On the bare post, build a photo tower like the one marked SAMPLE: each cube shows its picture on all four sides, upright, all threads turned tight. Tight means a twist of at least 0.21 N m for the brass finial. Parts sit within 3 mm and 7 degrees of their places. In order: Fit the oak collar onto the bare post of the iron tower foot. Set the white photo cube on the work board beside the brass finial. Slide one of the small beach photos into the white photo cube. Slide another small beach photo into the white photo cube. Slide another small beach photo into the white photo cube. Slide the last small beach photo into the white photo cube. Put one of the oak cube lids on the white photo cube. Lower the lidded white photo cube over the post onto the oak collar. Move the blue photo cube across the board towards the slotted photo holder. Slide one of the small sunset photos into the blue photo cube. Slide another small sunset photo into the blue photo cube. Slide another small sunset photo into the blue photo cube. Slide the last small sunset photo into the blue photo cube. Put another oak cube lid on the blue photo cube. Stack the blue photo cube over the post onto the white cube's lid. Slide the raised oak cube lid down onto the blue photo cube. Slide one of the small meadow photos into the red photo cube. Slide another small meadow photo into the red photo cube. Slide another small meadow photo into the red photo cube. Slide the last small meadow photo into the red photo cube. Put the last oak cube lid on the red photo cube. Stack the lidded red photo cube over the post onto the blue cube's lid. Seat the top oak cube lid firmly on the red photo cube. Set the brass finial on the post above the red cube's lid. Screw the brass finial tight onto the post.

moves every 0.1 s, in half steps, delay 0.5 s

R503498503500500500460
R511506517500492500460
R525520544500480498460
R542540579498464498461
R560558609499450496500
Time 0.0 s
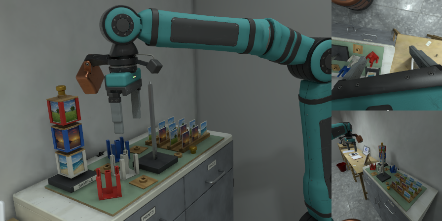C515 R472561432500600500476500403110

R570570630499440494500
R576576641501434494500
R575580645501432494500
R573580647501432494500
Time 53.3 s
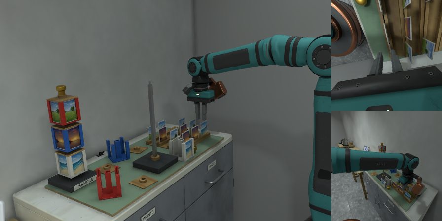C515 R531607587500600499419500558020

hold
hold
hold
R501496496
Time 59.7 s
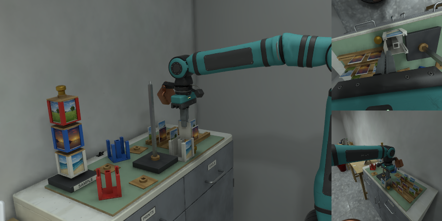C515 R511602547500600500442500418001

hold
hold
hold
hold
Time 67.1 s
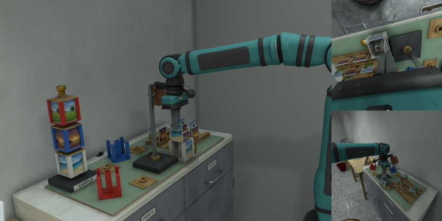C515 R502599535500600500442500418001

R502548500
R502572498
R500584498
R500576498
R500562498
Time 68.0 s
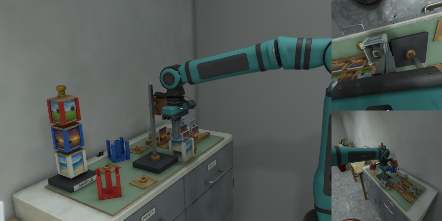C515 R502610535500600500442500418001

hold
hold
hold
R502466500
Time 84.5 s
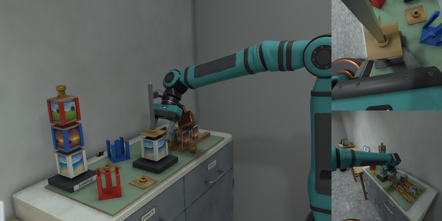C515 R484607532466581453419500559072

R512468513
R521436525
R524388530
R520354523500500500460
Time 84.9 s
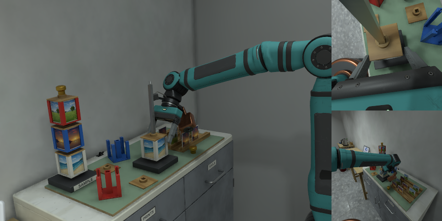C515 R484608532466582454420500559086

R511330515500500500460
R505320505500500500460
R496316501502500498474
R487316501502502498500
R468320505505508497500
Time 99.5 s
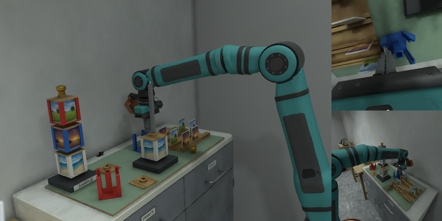C515 R472616572500600500442500419001

R502464498
R502428498
R504392499500502500500
R511378498500508500507
R531398500500526500500
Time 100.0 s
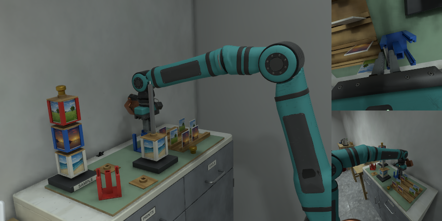C515 R472617572500600500442500419013

R556430504500548500500
R589472507500578500500
R614504510500600500500
R630524512500616500500
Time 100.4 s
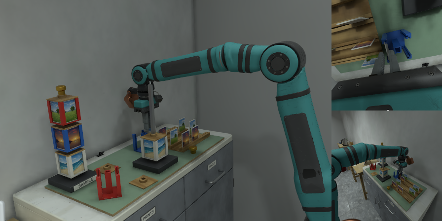C515 R472607572500600500441500419013

R639534511500622500500
R641536512500626500500
R641538512500624498500
R632536512500618498500
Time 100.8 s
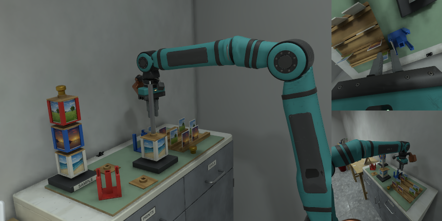C515 R481597573500600500423500436020

R621532510500608498500
R599526507500588498500
R577518504500566498500
R548510504500542500500
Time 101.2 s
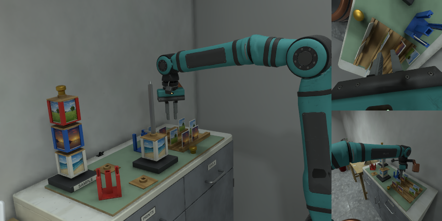C515 R501602575499600500400499494020

hold
R510502500
hold
hold
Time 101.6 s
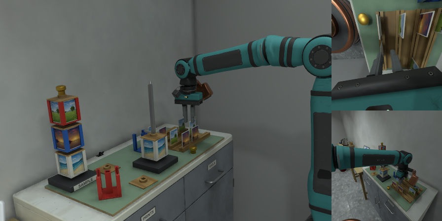C515 R518607577500600500412500547020

hold
R502516498
R502534498
R502544498
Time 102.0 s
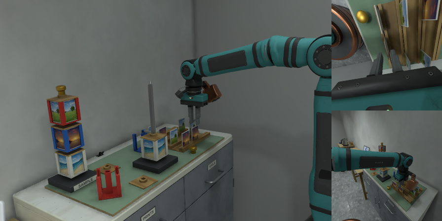C515 R522608578499600500419500559020

R500544498
R500530498
hold
hold
R502500498500500500480
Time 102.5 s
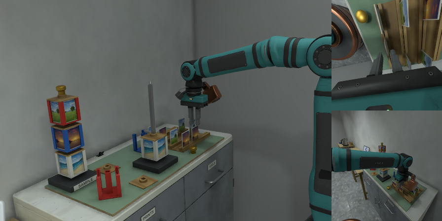C515 R523610578500600500419500559020

hold
hold
hold
hold
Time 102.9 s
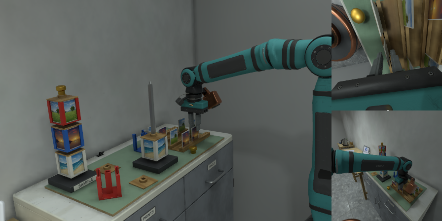C515 R523616578500600500419500559020

hold
R501462496
R497428497500494500500
R483398494500472500500
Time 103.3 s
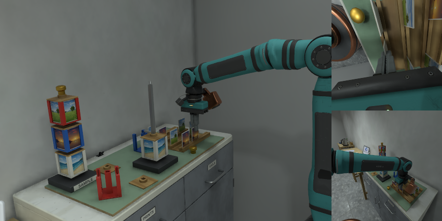C515 R523616578500600500419500559001

R465392492500444500500
R440406491500410500500
R422422490500384500500
R411438487500366500500
R405446486500358500500
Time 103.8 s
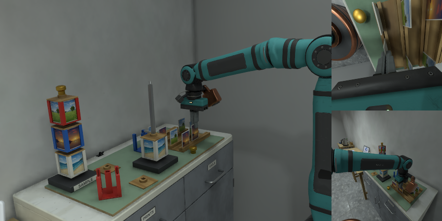C515 R522611578500600500419500558001

R403456485500354500500
R403462485500354502500
R403470485500352502500
R403478485500352502500
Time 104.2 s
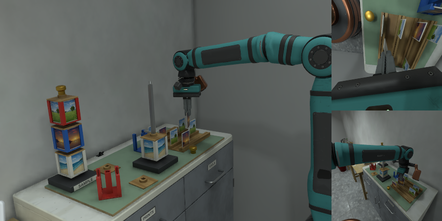C515 R514597577500600500401500517001

R403486485500352502500
R403494485500354502500
R403502485500354502500
R403508485500354502500
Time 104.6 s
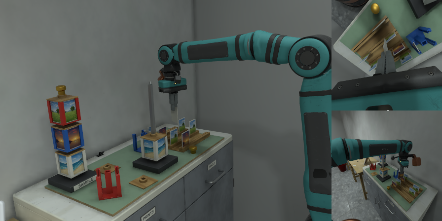C515 R499591575501600500416501445001

R405514486500354500500
R409518487500360500500
R419518487500374500500
R431520489500394500500
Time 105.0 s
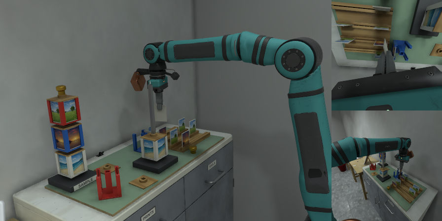C515 R484589573500600500478500402001

R453524492500426502500
R471530494500454502500
R489526496
hold
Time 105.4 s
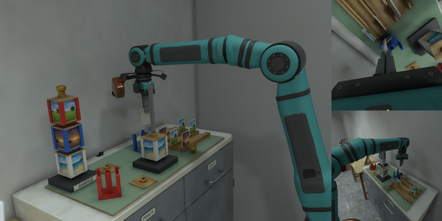C515 R470591571501600500550500414001

R498506498
R500500498
hold
hold
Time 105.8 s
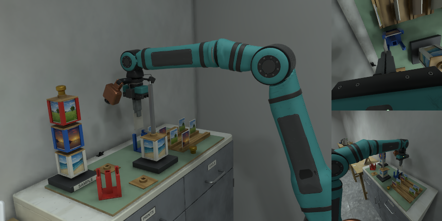C515 R462595570500600500580500440001

R502498498
R502502498500502500500
R500508498
R500514498
R500514498
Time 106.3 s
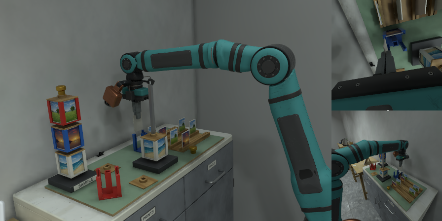C515 R462597570500600500581500442001

hold
hold
hold
hold
R503520497
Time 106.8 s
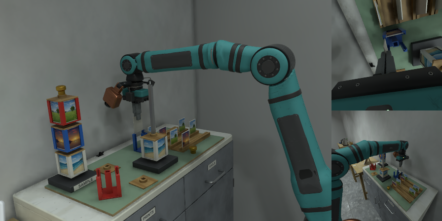C515 R462599570500600500581500441001

R503546497
R502572498
R500582498
R500576498
R500562498
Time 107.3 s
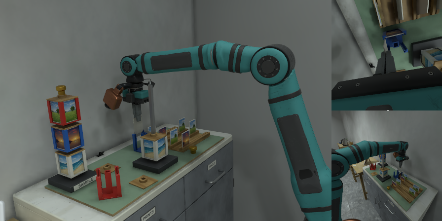C515 R462600570500600500581500441001

R503538497
R502518498500500500512
hold
hold
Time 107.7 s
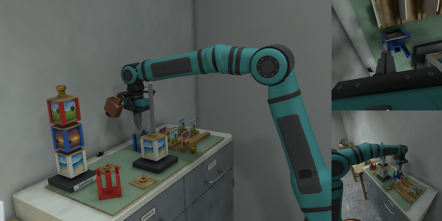C515 R462610570500600500581500441001

hold
hold
hold
R500462498
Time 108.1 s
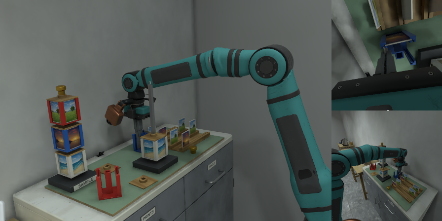C515 R462616570500600500581500441012

R502426498
R506394499
R518388504500500500507
R548424514
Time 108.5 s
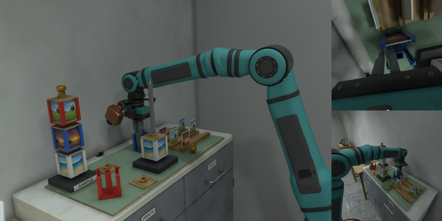C515 R462616570500600500581500441013

R578468527
R608514540
R621538544
R612546540
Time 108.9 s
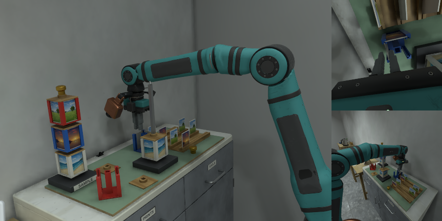C515 R462607570500600500581500441013

R589538531
R557524518
R531512509
hold
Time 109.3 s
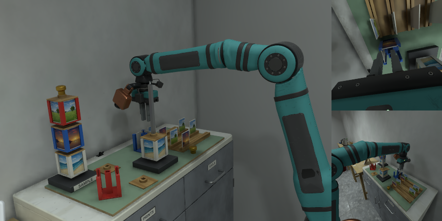C515 R473602575500600500581500441020

hold
hold
hold
R500516498
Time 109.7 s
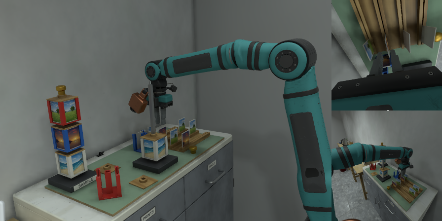C515 R486608580500600500581500441020

R500534498
R500546498
R500544498
R502530498
hold
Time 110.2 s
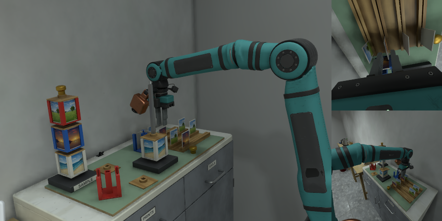C515 R487608580500600500581500441020

hold
R500500498500500500480
hold
hold
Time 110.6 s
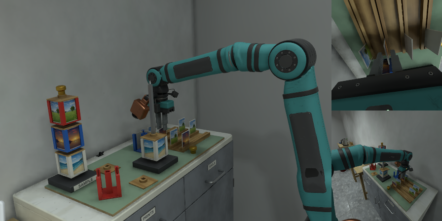C515 R487615580500600500581500441020

hold
hold
hold
R501462496
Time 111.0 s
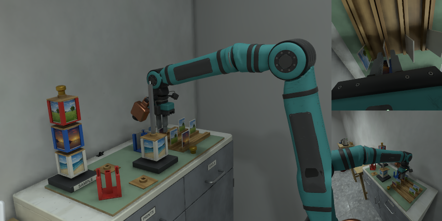C515 R487616580500600500581500441008

R501424496
R498386491
R495370487
R485388474
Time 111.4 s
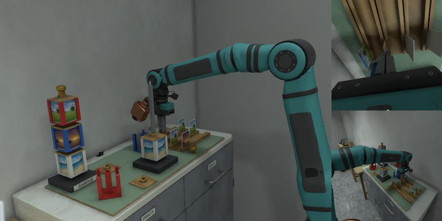C515 R487616580500600500581500441001

R474418458
R455452433
R441476414
R439490411
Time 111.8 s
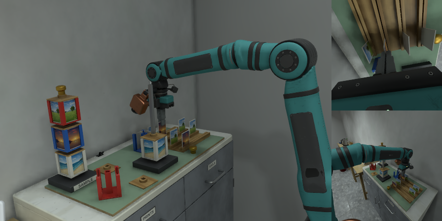C515 R487606580500600500581500441001

R447498421
R465510445
R480522467
R493522486
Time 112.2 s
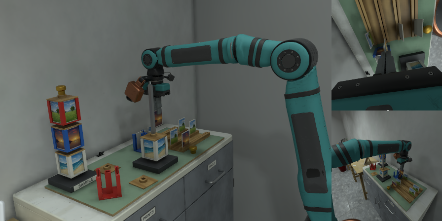C515 R482594574500600500581500441001

hold
hold
hold
hold
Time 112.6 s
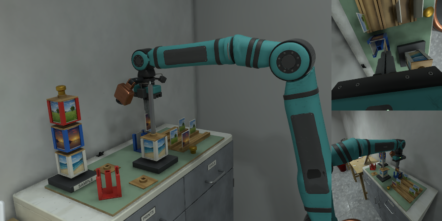C515 R475594563501600500581500441001

R500500498
R500504498
R500510498
R500516498
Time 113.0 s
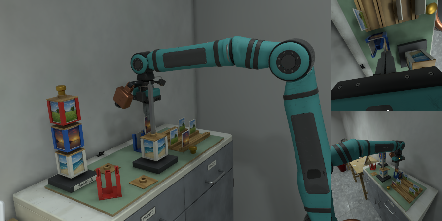C515 R474597562500600500581500441001

hold
R502508498
hold
hold
hold
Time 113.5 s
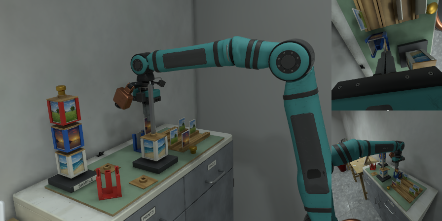C515 R474598562500600500581500441001

R500522498
R500546498
R500572498
R500582498
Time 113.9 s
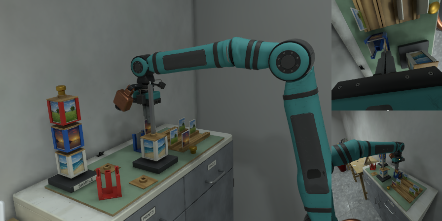C515 R474600562500600500581500441001

R503576497
R502562498
R502540498
R502518498502500500512
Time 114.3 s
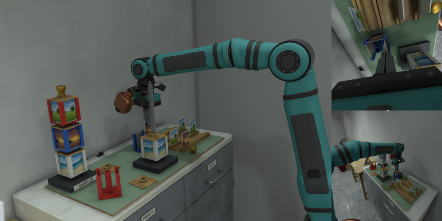C515 R474603562500600500581499441001

R500506498
hold
hold
hold
